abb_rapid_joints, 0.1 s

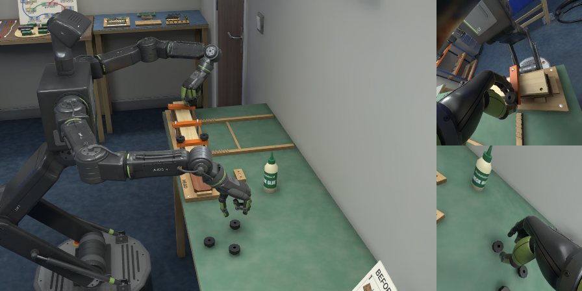R joints 88 79 -84 69 95 -57 -12, 511 -587 64, 0 -1 -100, 100 0 0, 26, tips 15 19 124, 15 75 126, 7 44 74, -10 40 66, -22 39 60. L joints 98 24 -96 57 130 -110 -117, 496 159 101, 1 0 -100, 91 42 1, 23, tips 15 -28 124, 24 -66 125, 6 -66 125, -10 -40 61, -21 -40 55. Torso joints 336. Base. Camera 234 -1685 916, 17 86 -48, 98 -20 0
T_ROB_R: MoveAbsJ [88.4,79.0,-84.5,68.8,94.8,-57.0,-12.0], vmax, fine, tool0;
T_ROB_R: g_MoveTo 25.9;
T_ROB_R: Set_thumb [15.4,18.6,124.0];
T_ROB_R: Set_index [14.9,75.1,125.6];
T_ROB_R: Set_middle [6.7,43.9,73.9];
T_ROB_R: Set_ring [-10.3,40.2,66.4];
T_ROB_R: Set_little [-21.7,39.0,59.6];
T_ROB_L: MoveAbsJ [98.4,24.0,-96.1,56.6,130.2,-110.4,-116.5], vmax, fine, tool0;
T_ROB_L: g_MoveTo 23.4;
T_ROB_L: Set_thumb [15.1,-27.6,124.0];
T_ROB_L: Set_index [23.8,-65.9,124.7];
T_ROB_L: Set_middle [5.8,-66.2,124.7];
T_ROB_L: Set_ring [-9.6,-40.1,61.4];
T_ROB_L: Set_little [-20.7,-39.7,55.4];
Set_torso [336.1];
Set_base [0.0,0.0,0.0];

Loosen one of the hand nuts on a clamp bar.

T_ROB_R: MoveAbsJ [88.4,79.0,-84.5,68.9,94.8,-57.0,-12.0], vmax, fine, tool0;
T_ROB_R: g_MoveTo 26.0;
T_ROB_R: Set_thumb [15.4,18.7,124.0];
T_ROB_R: Set_index [14.8,74.9,125.7];
T_ROB_R: Set_middle [6.6,44.1,73.4];
T_ROB_R: Set_ring [-10.4,40.0,66.1];
T_ROB_R: Set_little [-21.0,39.1,59.0];
T_ROB_L: MoveAbsJ [98.2,26.8,-95.2,59.4,131.5,-106.3,-109.0], vmax, fine, tool0;
T_ROB_L: g_MoveTo 8.3;
T_ROB_L: Set_thumb [17.6,-54.6,114.5];
T_ROB_L: Set_index [21.7,-53.6,121.3];
T_ROB_L: Set_middle [5.5,-53.9,119.9];
T_ROB_L: Set_ring [-9.6,-40.1,58.4];
T_ROB_L: Set_little [-20.8,-39.7,54.1];
Set_base [-0.1,0.1,0.0];
